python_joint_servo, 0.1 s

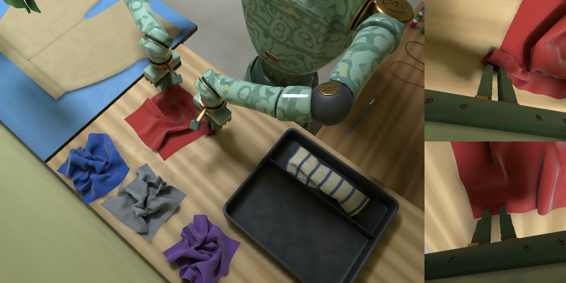R joints 94 46 -92 111 112 -101 8, 483 -190 26, 0 2 -100, 100 -1 0, 15. L joints 110 10 -113 92 119 -81 98, 492 10 20, 0 1 -100, -9 -100 -1, 10. Torso joints 213. Base. Camera 856 304 933, -32 -26 -91, -65 76 1
right.servo_j([1.637, 0.795, -1.599, 1.943, 1.948, -1.755, 0.136])
right.gripper.move(0.015)
left.servo_j([1.927, 0.169, -1.973, 1.613, 2.075, -1.412, 1.717])
left.gripper.move(0.010)
torso.move(0.213)
base.move(0.000, 0.000, 0.000)

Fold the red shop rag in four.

right.servo_j([1.642, 0.796, -1.601, 1.954, 1.953, -1.758, 0.148])
right.gripper.move(0.021)
left.servo_j([1.934, 0.179, -1.943, 1.618, 2.097, -1.458, 1.588])
left.gripper.move(0.015)
